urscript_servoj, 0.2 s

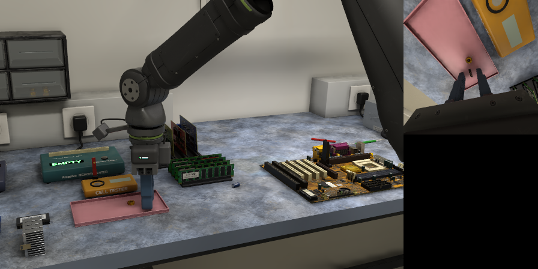R joints -35 39 88 0 53 -36, 465 312 16, 0 0 -100, 95 -32 0, 28. Camera -325 509 404, 89 -35 -30, -36 -93 1
servoj([-0.6119, 0.6842, 1.5336, 0.0006, 0.9231, -0.6333])
rq_move(190)

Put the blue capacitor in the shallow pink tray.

servoj([-0.6006, 0.6445, 1.5323, 0.0006, 0.9642, -0.6795])
